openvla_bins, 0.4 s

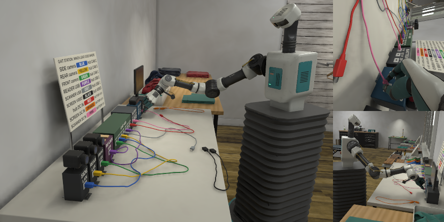R -141 -9 1683, -67 69 28, -10 29 -95, 0, tips 16 39 123, 16 58 125, 7 45 63, -10 43 56, -22 42 51. Base. Camera 1325, 2 -96 -28

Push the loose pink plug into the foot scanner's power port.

125 128 129 127 123 127 1 128 128 128 128 128 128 128 128 128 128 128 128 128 128 128 128 128 128
